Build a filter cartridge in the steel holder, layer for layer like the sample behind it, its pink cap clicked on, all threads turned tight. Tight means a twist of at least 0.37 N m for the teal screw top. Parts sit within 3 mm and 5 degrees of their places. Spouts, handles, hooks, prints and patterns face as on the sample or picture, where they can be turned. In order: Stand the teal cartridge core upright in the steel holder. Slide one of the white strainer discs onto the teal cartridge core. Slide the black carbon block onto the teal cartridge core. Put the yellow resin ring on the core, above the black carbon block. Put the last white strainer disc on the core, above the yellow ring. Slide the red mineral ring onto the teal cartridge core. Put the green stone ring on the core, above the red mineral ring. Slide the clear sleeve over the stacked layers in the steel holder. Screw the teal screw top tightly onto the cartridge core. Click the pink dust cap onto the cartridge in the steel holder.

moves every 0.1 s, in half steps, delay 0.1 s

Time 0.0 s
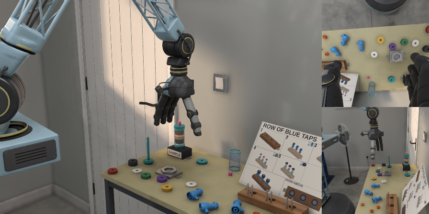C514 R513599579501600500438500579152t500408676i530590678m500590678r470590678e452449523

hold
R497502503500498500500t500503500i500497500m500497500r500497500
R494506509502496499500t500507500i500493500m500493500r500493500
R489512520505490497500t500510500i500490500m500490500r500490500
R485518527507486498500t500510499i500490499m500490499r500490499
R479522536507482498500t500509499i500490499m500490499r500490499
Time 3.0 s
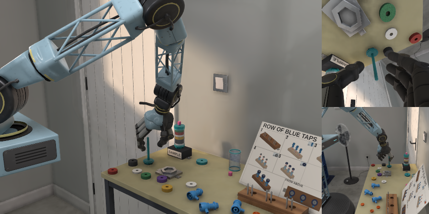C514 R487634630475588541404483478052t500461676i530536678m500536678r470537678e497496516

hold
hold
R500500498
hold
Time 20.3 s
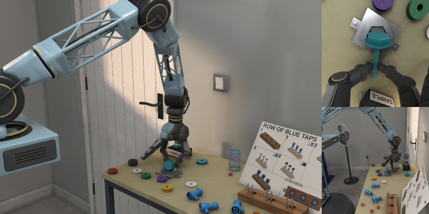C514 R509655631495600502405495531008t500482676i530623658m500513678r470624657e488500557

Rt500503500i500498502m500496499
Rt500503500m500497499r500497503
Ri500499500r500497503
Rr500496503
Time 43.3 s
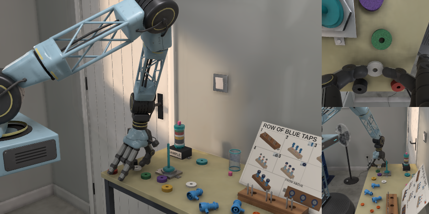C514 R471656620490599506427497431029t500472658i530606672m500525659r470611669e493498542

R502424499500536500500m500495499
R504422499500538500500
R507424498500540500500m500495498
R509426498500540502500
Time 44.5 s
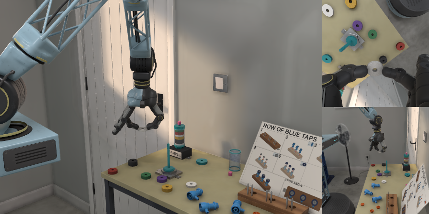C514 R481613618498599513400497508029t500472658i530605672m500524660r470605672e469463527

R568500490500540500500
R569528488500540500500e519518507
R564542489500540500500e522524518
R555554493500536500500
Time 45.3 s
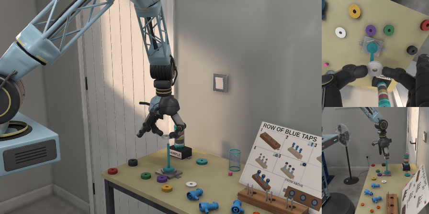C514 R502624615503599512415496552029t500472658i530605672m500524660r470605672e476470533

hold
hold
hold
hold
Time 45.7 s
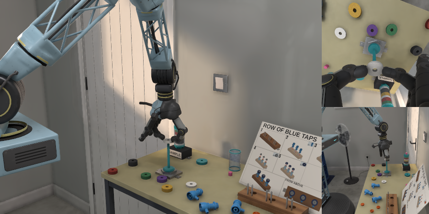C514 R503626614504599512415497553029t500472658i530605672m500524660r470605672e476471534

R500508498
R501520496
R501532496
R498540500
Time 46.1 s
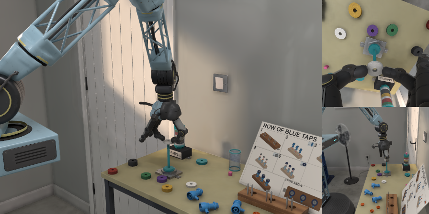C514 R504628614504599512415497553029t500472658i530605672m500524660r470605672e477472535

R498558500
R500576500
R500588500
R500584500500500500500
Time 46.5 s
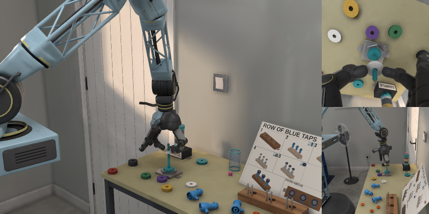C514 R503641614504599512415497553029t500472658i530605672m500524660r470605672e481480542

R500564500
R498544500
R500520498
hold
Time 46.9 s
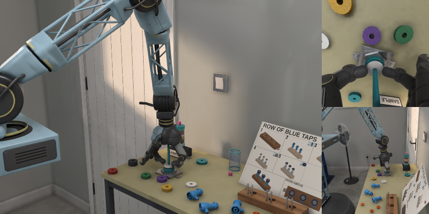C514 R503653614504599512415497553029t500472658i530605672m500524660r470605672e484486548

hold
hold
Ri500506496m500495498r500507495
Rt500499504m500499503r500503498
Rt500478518i500498501m500524518r500502499
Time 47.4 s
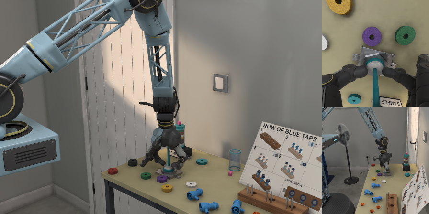C514 R504653614504599512415497553029t500472658i530606671m500524660r470605672e483486548

Rt500453521i500489505m500551520r500495502
Rt500445514i500485507m500561512r500488505
Rt500459503i500490503r500491504
Ri500494501r500492503
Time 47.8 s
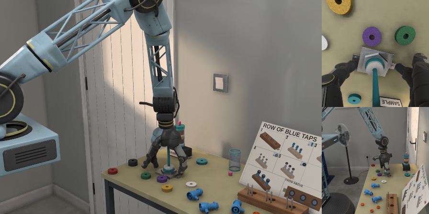C514 R504653614504599512415497553130t500425680i530591680m500579681r470596676e483486548

Rt500489497m500506498
Rt500493498i500503498
Rt500497498i500502498m500500499r500497500
R500490500t500504499i500497499m500496500r500494500
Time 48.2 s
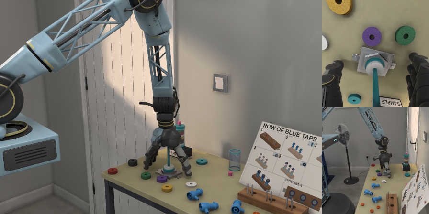C514 R504653614504599512415497553152t500410677i530588680m500590678r470591678e483486548

R498480500t500508499i500493499m500492500r500492500
R498470501500498500500t500510500i500491500m500490500r500490500
R498464501t500510500i500490500m500490500r500490500
R497452503498496501500t500508500i500490500m500490500r500490500
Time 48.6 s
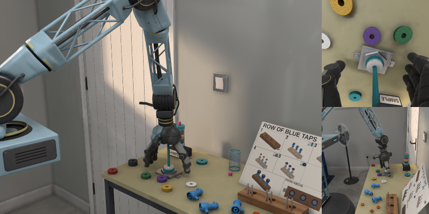C514 R503650614504599512415497552141t500417676i530582679m500581679r470582678e483484546

R495440503t500507499i500490499m500490499r500490499
R490430508498496501500t500505499i500490499m500489499r500489499
R485428511496496501500t500506500i500490500m500489500r500489500
R480428514495496503500t500507500i500489500m500489500r500489500
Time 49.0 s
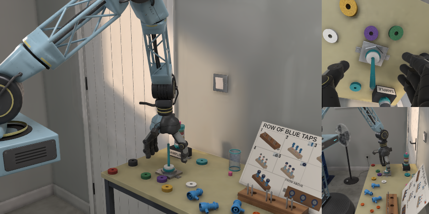C514 R502639615503599511414497551119t500426676i530568678m500568678r470568678e480478541

R475430519495496503500t500508500i500489500m500489500r500489500
R468436523498494501500t500509500i500488500m500489500r500489500
R460440529498494501500t500509500i500489500m500489500r500489500e474472496
R449454533498494501500t500510500i500488500m500489500r500489500e478480505
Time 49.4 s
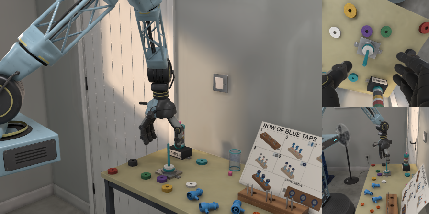C514 R496623619502600508412498547095t500435676i530554678m500553678r470553678e473469538

R446466536495496503500t500510500i500488500m500488500r500488500
R439484541495496503500t500510500i500489500m500489500r500489500
R436496544496496501500t500510500i500495500m500495500r500495500
R438514543498494501500t500510500i500496500m500496500r500496500
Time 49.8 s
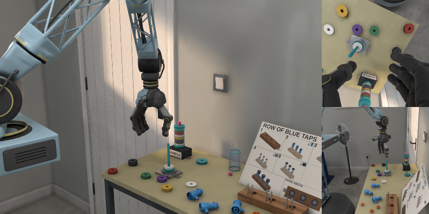C514 R485618626501600506410498545071t500446676i530540678m500540678r470540678e468467543

R441528539498494501500t500511500i500498500
R448542535498494501500t500500499i500499500m500499500r500499500
R451552531498496501500t500507498i500495499m500495499r500495499
R459560527498496501500t500502500i500499500m500499500r500499500
